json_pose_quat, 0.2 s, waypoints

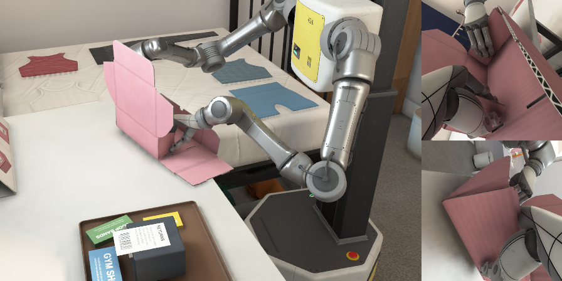R 699 -57 823, 57 38 -73, -46 88 9, 20, tips 16 34 133, 25 71 135, 7 70 135, -11 67 131. L 601 148 805, 47 5 -88, -57 78 -26, 0, tips 18 -48 132, 26 -60 136, 6 -60 136, -11 -61 131. Base. Camera 779 1400 1578, -20 -84 -51, -97 23 1
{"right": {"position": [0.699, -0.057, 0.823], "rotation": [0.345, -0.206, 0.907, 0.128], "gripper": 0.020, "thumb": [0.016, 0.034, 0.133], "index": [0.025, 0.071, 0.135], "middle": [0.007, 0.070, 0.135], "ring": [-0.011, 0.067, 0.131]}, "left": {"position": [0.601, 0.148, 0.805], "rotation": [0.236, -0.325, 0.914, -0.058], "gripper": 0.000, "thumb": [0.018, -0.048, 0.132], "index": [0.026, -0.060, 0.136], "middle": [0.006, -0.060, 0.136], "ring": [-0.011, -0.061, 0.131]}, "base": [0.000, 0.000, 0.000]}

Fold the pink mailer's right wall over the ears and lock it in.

{"right": {"position": [0.700, -0.058, 0.826], "rotation": [0.343, -0.199, 0.904, 0.159], "gripper": 0.005, "thumb": [0.018, 0.064, 0.121], "index": [0.023, 0.053, 0.129], "middle": [0.007, 0.060, 0.132], "ring": [-0.011, 0.063, 0.129]}, "left": {"position": [0.601, 0.149, 0.802], "rotation": [0.234, -0.325, 0.915, -0.055], "thumb": [0.023, -0.075, 0.117], "index": [0.021, -0.040, 0.126], "middle": [0.006, -0.049, 0.131], "ring": [-0.011, -0.057, 0.130]}}
